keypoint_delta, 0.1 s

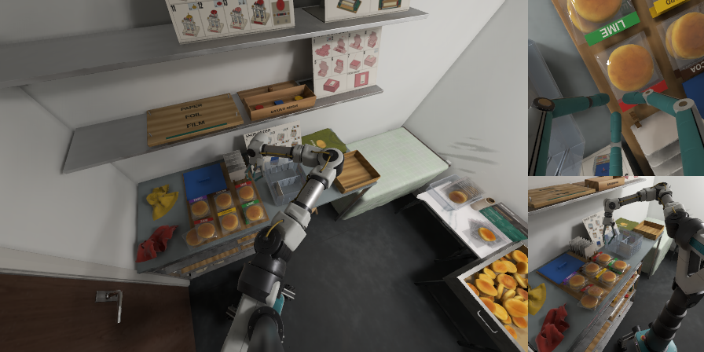R -69 941 601, -16 98 -14, -82 -5 58, 21, tips 0 -17 199, 15 8 199, -15 8 199. Base. Head -68 56. Camera 1096, 0 84 55, 100 0 0

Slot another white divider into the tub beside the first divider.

R466513513487499497492498516t500500500i500500500m500500500 B500500500 E501500
